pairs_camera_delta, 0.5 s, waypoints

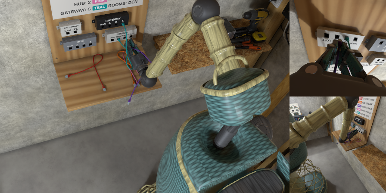R -85 -283 1654, -46 -84 28, -84 30 -46, 12. Base. Camera 2260, 12 -56 -82

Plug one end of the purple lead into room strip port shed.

position x=-2 y=-1 z=+2 rotation rx=+3.3 ry=+5.3 rz=-1.3 grip=-12 | base forward=+0 left=+0 turn_left=+0.0
